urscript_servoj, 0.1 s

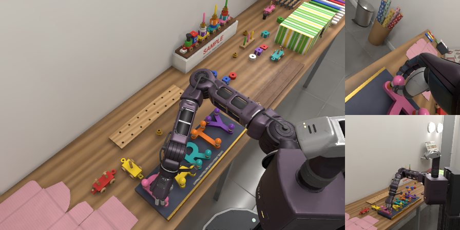R joints 93 51 -109 125 69 -39 19, 415 -58 86, 0 0 -100, 46 89 0, 18, tips 13 22 105, 20 53 106, 5 53 105, -9 36 47, -18 35 43. Torso joints 644. Base. Camera 370 271 994, 3 -61 -79, -100 -4 -1
servoj([1.6176, 0.8845, -1.9064, 2.1763, 1.2103, -0.6841, 0.3395])
rq_move(197)
set_thumb([0.013, 0.022, 0.105])
set_index([0.020, 0.053, 0.106])
set_middle([0.005, 0.053, 0.105])
set_ring([-0.009, 0.036, 0.047])
set_little([-0.018, 0.035, 0.043])
set_torso([0.644])
set_base([0.000, 0.000, 0.0000])

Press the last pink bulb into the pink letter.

servoj([1.6001, 0.8808, -1.9092, 2.1683, 1.1888, -0.6761, 0.3440])
rq_move(244)
set_thumb([0.014, 0.037, 0.101])
set_index([0.019, 0.045, 0.103])
set_middle([0.005, 0.047, 0.102])
set_ring([-0.009, 0.036, 0.046])
set_little([-0.018, 0.034, 0.043])
set_base([0.000, 0.000, -0.0002])
